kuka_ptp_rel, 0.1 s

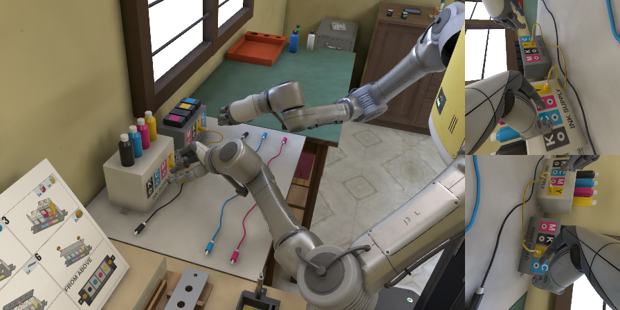R joints 17 32 -38 111 -15 -65 -7, 655 -253 88, 56 -59 -58, 73 69 0, 12, tips 15 30 134, 16 71 135, 7 47 80, -11 43 71. L joints 40 33 -60 97 3 -40 -11, 728 54 89, 80 17 -58, -21 98 -1, 13, tips 15 -30 134, 17 -71 136, 7 -47 80, -11 -44 71. Torso joints 754. Base. Camera 450 813 727, 14 -80 -58, -98 -20 4

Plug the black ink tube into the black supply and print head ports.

R: PTP_REL {A1 -0.23, A2 -2.44, A3 0.37, A4 -1.62, A5 -4.22, A6 -4.28, A7 2.84}
R: GRIP(12.2)
L: PTP_REL {A1 -0.93, A2 0.42, A3 1.48, A4 -0.85, A5 -0.93, A6 -0.88, A7 1.15}
